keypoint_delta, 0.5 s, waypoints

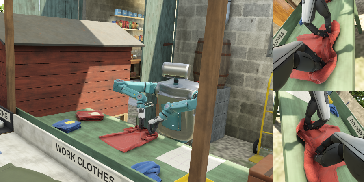R 81 681 1961, 0 100 2, -5 2 -100, 0, tips 14 46 122, 20 57 125, 4 49 122. L 160 694 1874, 0 100 0, 100 0 0, 0, tips 14 -47 124, 23 -50 125, 4 -48 125. Base. Camera 718, 1 20 98, 100 -6 0

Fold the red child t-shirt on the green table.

R510513511501501498502501498t504518491i500483493m500499500 L519505517501500500501500501t505474488i496518492m501509495 B500500500
